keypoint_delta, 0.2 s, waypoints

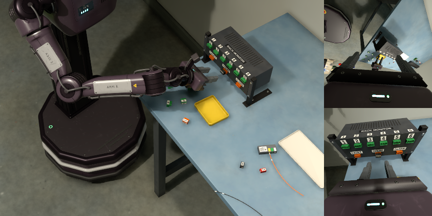R 181 1498 1268, 72 50 48, 55 0 -83, 39. L 173 1247 1587, 14 91 -39, 89 -29 -34, 110. Camera 2387, 0 80 60, 100 0 0

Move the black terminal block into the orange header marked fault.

R508503504 L500500500500500500500500500
